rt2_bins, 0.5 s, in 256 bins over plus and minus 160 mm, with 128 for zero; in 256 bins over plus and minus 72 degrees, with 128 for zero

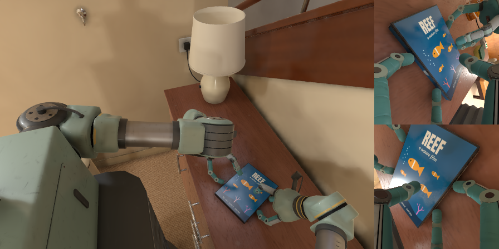R 560 62 27, -24 54 -81, 35 -73 -59, 60, tips 0 -37 146, 33 19 147, -33 20 147. L 500 186 36, 35 -77 -53, 22 -48 85, 81, tips 0 48 147, 42 -24 147, -42 -24 147. Camera 269 -160 717, 15 68 -72, 96 -26 -5

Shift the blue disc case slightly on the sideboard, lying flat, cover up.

0 105 122 129 146 134 108 147 128 128 128 128 128 128 128 128 128 127 130 128 128 128 107 109 128 128 128 128 128 128 128 128 128
